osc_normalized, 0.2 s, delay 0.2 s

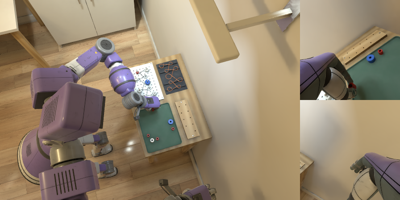R 473 -339 402, 0 0 -100, 100 0 0, 96, tips 15 -12 123, 21 106 124, 4 106 125, -13 107 122. L 452 97 68, 0 0 -100, -100 -1 0, 3, tips 15 -34 124, 16 -60 125, 6 -44 68, -10 -40 60. Base. Camera 333 -258 1298, 9 32 -94, 96 -27 0

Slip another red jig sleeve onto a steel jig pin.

[0.000, 0.000, 0.000, 0.000, 0.000, 0.000, -1.00, 0.000, 0.000, 0.000, 0.000, 0.000, 0.000, 0.000, 0.000, 0.000, 0.000, 0.000, 0.000, 0.026, 0.277, 0.000, 0.000, 0.000, 0.000, 1.00, 0.003, -0.007, 0.004, 0.000, 0.000, 0.000, 0.000, 0.000, -0.008, 0.000, -0.004, -0.007, 0.000, 0.000, 0.000]
